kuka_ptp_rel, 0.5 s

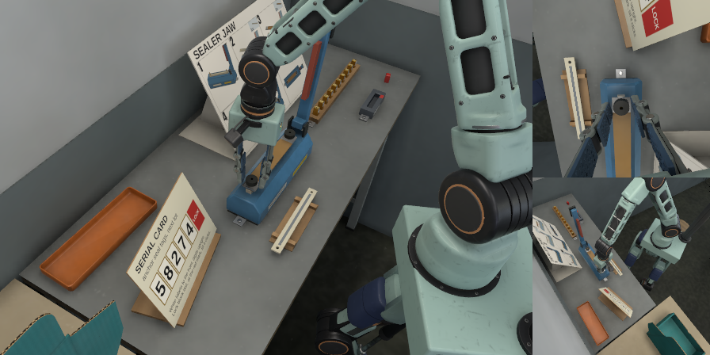R joints 61 31 33 119 -28 38 -89, 378 -233 114, 0 0 -100, 98 -19 0, 35. Torso joints 385. Base. Camera 359 462 841, -1 -69 -72, -99 -7 8

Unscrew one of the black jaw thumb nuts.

PTP_REL {A1 -12.30, A2 -3.03, A3 -14.87, A4 0.21, A5 12.66, A6 -2.73, A7 47.77}
